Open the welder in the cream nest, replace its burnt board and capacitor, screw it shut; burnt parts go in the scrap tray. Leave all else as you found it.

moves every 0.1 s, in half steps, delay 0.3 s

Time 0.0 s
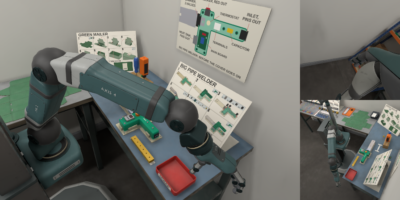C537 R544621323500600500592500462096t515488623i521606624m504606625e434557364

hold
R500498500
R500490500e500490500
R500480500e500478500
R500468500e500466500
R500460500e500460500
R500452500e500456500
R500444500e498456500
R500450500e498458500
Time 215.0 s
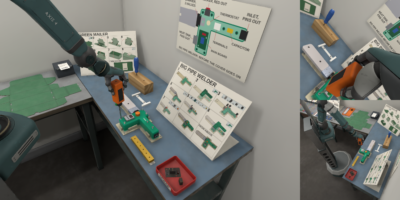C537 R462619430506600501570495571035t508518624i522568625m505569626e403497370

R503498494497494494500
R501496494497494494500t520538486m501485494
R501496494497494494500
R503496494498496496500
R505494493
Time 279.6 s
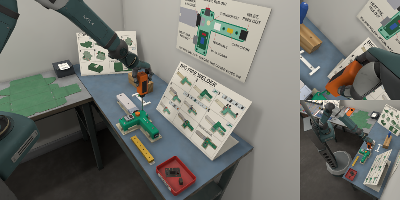C537 R490619446504600504577494563035t515519624i520570625m504569625e419508381

hold
hold
hold
hold
hold
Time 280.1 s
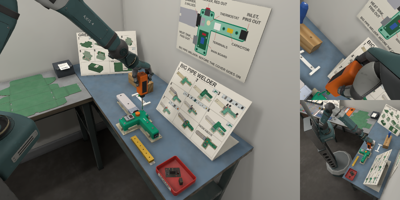C537 R490619446504600504577494563035t515519624i520570625m504569625e419508381

hold
hold
hold
hold
hold
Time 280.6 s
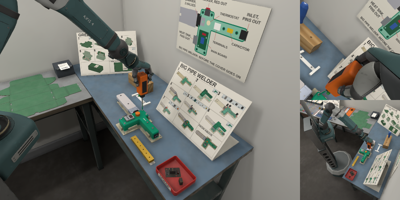C537 R490619446504600504577494563035t515519624i520570625m504569625e419508381

hold
hold
hold
hold
Rt504536488i500482495
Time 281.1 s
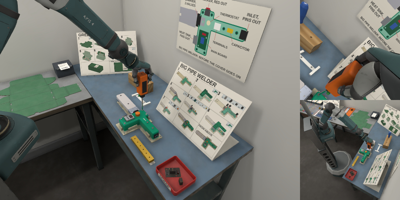C537 R490619446504600504577494563035t515519624i520570625m504569625e419508381

hold
hold
hold
hold
hold
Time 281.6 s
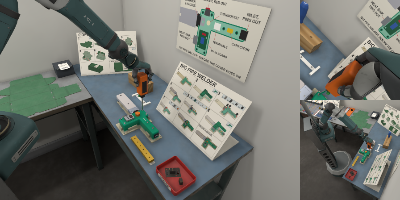C537 R490619446504600504577494563035t515519624i520570625m504569625e419508381

R500504500
hold
hold
hold
hold
hold
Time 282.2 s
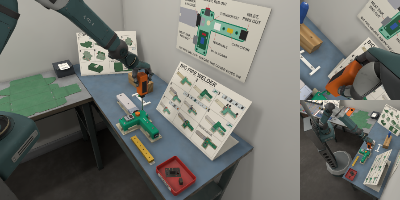C537 R490619446504600504577494563035t514519624i520570625m505569625e419508381

hold
Rt509536488i499483495m500482493
hold
Rt511536488
hold
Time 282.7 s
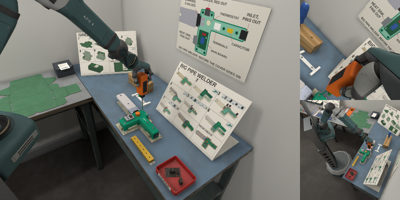C537 R490619446504600504577494564035t510519624i521569625m505570626e419508381

hold
Rt512536488
hold
R504500498
R504498498
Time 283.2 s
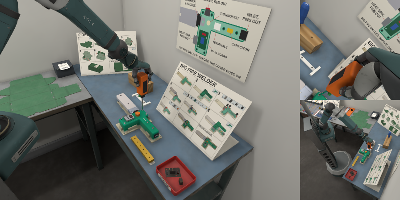C537 R490619446504600504577494564035t511519624i520569625m505570626e419508381

Rt512536488
hold
hold
hold
hold
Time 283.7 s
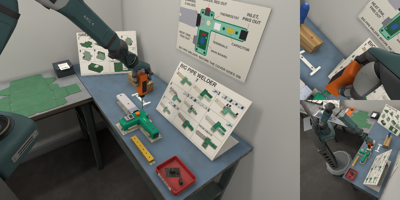C537 R490619446504600504577495564035t515519624i520570625m505569625e419508381

hold
hold
R500496498500498498500
R500496500498496496500
R498494500496494496500t505537488m500485494
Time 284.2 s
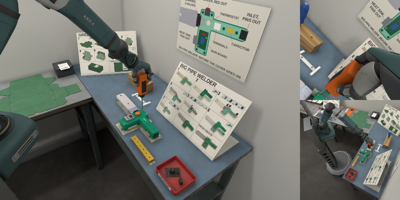C537 R490619446504600504577495564035t518519624i520570625m505568625e419508381

R498494502496494496500
R500492502
R500490500500498498500t502536488i500481495
R500490500498498498500
R498490498498496498500
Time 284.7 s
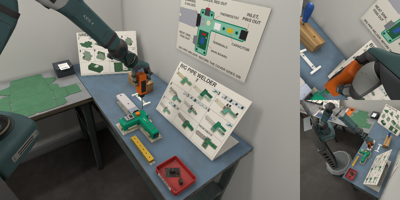C537 R490619447506600501573495568035t519519624i520570625m504568625e418508382

R496492496
R491494493500498498500
R493498495t500536488i500481494
hold
hold
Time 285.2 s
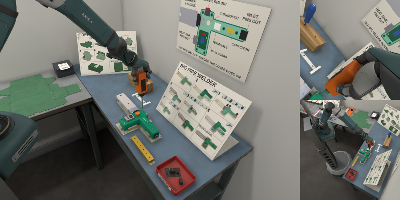C537 R489617447507600500572494570035t519519624i520571626m504568625e418507381

R499478508
R498460522500498500500t499536488
R495462553500494502500
R492478581500490502500
R490488600502490502500
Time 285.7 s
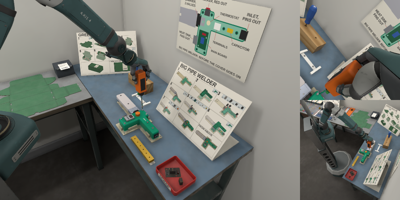C537 R488615447508600500571494570035t519519624i519570625m504568625e417506381

R488488602502490502500
R488486602504492502500t499536488
R488486604504492502500
R488488604502492504500
R490488603502492502500
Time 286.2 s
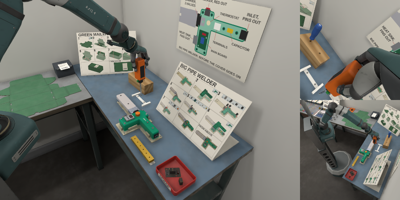C537 R486610469506600502565495576035t517519624i519570625m504568625e417510388

R494488601504494502500
R502492598504496502500
R515500593
R528506582502498500500
R533508565
